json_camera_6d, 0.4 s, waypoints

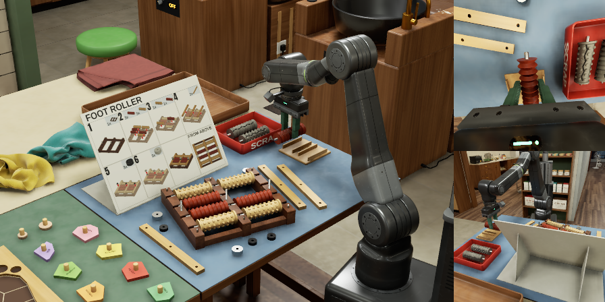R 199 -62 2336, 0 87 49, -63 -37 68, 37. Base. Camera 1168, -1 -88 -48
{"arm": {"position": [0.199, -0.062, 2.336], "rotation": [-0.773, 0.311, -0.552, -0.634, -0.374, 0.677], "gripper": 0.037}, "base": [0.000, 0.000, 0.000]}

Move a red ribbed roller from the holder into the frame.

{"arm": {"position": [0.120, -0.007, 2.203], "rotation": [-0.849, 0.257, -0.462, -0.529, -0.408, 0.745], "gripper": 0.027}, "base": [0.000, 0.000, 0.000]}
